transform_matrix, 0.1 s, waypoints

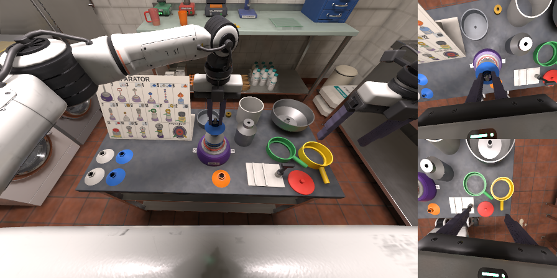R 386 -400 249, 0 0 -100, -21 -98 0, 104. L 490 -25 214, 1 0 -100, -3 -100 0, 24. Base. Camera 143 0 586, 58 0 -81, 0 -100 0
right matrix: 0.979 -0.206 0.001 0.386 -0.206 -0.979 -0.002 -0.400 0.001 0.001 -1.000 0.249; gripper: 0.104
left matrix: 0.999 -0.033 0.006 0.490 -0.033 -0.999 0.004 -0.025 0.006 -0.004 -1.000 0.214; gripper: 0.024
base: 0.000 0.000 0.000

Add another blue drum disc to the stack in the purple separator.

right matrix: 0.978 -0.210 0.008 0.386 -0.210 -0.978 -0.007 -0.400 0.009 0.005 -1.000 0.249
left matrix: 1.000 -0.020 -0.002 0.490 -0.020 -1.000 -0.001 -0.024 -0.002 0.001 -1.000 0.192; gripper: 0.019
